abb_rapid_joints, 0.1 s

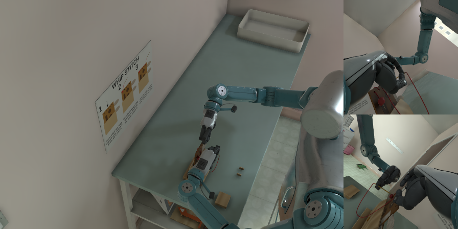R joints 47 39 -33 101 105 -64 -49, 479 -90 203, 4 53 -85, 12 84 53, 5, tips 17 33 106, 18 61 108, 6 43 74. L joints 42 9 -38 74 122 -71 -82, 428 -83 169, -24 -84 -49, 9 49 -87, 0, tips 18 -39 106, 21 -51 108, 6 -44 63. Torso joints 283. Base. Camera 351 828 1339, 19 -66 -72, -96 -27 0
T_ROB_R: MoveAbsJ [47.2,38.5,-33.0,100.7,105.2,-63.8,-49.1], vmax, fine, tool0;
T_ROB_R: g_MoveTo 4.7;
T_ROB_R: Set_thumb [17.4,32.6,106.3];
T_ROB_R: Set_index [18.1,61.4,108.1];
T_ROB_R: Set_middle [6.3,43.1,73.8];
T_ROB_L: MoveAbsJ [42.1,8.8,-37.8,74.5,121.6,-70.6,-82.4], vmax, fine, tool0;
T_ROB_L: g_MoveTo 0.0;
T_ROB_L: Set_thumb [17.8,-39.1,106.3];
T_ROB_L: Set_index [20.6,-51.1,108.0];
T_ROB_L: Set_middle [6.3,-43.9,63.0];
Set_torso [282.8];
Set_base [0.0,0.0,0.0];

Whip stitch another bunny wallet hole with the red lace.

T_ROB_R: MoveAbsJ [54.8,37.8,-38.5,99.1,98.0,-67.4,-42.2], vmax, fine, tool0;
T_ROB_R: g_MoveTo 4.9;
T_ROB_R: Set_thumb [17.3,32.5,106.3];
T_ROB_R: Set_index [18.1,61.2,108.0];
T_ROB_R: Set_middle [6.2,43.2,74.0];
T_ROB_L: MoveAbsJ [42.1,9.0,-38.2,74.9,121.7,-68.7,-82.6], vmax, fine, tool0;
T_ROB_L: Set_thumb [17.9,-44.9,103.2];
T_ROB_L: Set_index [20.7,-45.1,104.0];
T_ROB_L: Set_middle [6.3,-43.9,62.9];
Set_base [0.0,-0.2,0.0];
